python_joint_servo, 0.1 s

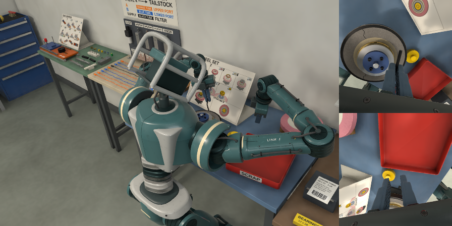R joints 112 61 -93 123 106 -82 -53, 386 -186 229, 14 22 -96, -88 -42 -22, 20. L joints 90 42 -73 115 98 -93 108, 402 108 211, 5 -21 -98, 55 -81 20, 4. Torso joints 369. Base. Camera -524 -690 1007, 52 63 -57, 71 -70 -13
right.servo_j([1.947, 1.058, -1.623, 2.151, 1.852, -1.434, -0.924])
right.gripper.move(0.020)
left.servo_j([1.575, 0.735, -1.270, 2.006, 1.716, -1.630, 1.878])
left.gripper.move(0.004)
torso.move(0.369)
base.move(0.000, 0.000, 0.000)

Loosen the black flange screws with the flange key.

right.servo_j([1.894, 1.040, -1.575, 2.145, 1.871, -1.279, -1.197])
left.servo_j([1.465, 0.746, -1.194, 2.063, 1.698, -1.424, 1.661])
left.gripper.move(0.000)
torso.move(0.370)
